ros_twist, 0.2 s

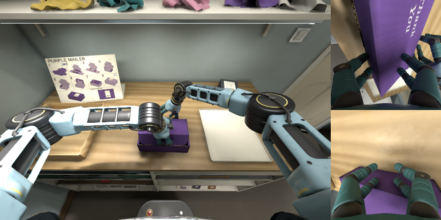R 559 -7 62, 1 34 -94, -2 -94 -34, 34, tips 18 -25 131, 19 26 131, -19 26 131, -19 -25 131. L 413 -6 126, 28 -24 -93, 95 -3 30, 66, tips 18 39 131, 19 -43 131, -19 -39 131, -19 35 130. Base. Head 0 49. Camera 132 0 610, 66 0 -75, 0 -100 0

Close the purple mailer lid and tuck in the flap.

right_twist: {linear: {x: 0.000, y: 0.000, z: 0.000}, angular: {x: 0.00, y: 0.00, z: 0.00}}
right_gripper: {position: 0.034}
right_thumb: {thumb_x: 0.000, thumb_y: 0.000, thumb_z: 0.000}
right_index: {index_x: 0.000, index_y: 0.000, index_z: 0.000}
right_middle: {middle_x: 0.000, middle_y: 0.000, middle_z: 0.000}
right_ring: {ring_x: 0.000, ring_y: 0.000, ring_z: 0.000}
left_twist: {linear: {x: -0.052, y: 0.002, z: 0.001}, angular: {x: 0.03, y: 0.11, z: 0.03}}
left_gripper: {position: 0.052}
left_thumb: {thumb_x: 0.000, thumb_y: -0.014, thumb_z: -0.006}
left_index: {index_x: 0.000, index_y: 0.018, index_z: 0.000}
left_middle: {middle_x: 0.000, middle_y: 0.018, middle_z: 0.003}
left_ring: {ring_x: 0.000, ring_y: -0.018, ring_z: 0.000}
cmd_vel: {linear: {x: 0.000, y: 0.000}, angular: {z: 0.00}}
head: {pan: 0.00, tilt: 0.00}
